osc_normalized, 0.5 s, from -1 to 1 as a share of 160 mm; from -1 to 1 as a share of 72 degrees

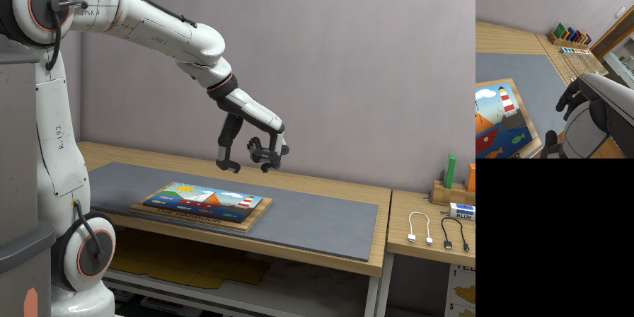R 478 -173 132, 0 0 -100, 55 -84 0, 28, tips 23 33 155, 23 101 156, 9 62 105, -14 57 94, -30 55 85. Base. Camera -592 -445 434, 93 27 -24, 29 -95 8

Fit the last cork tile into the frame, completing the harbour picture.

done
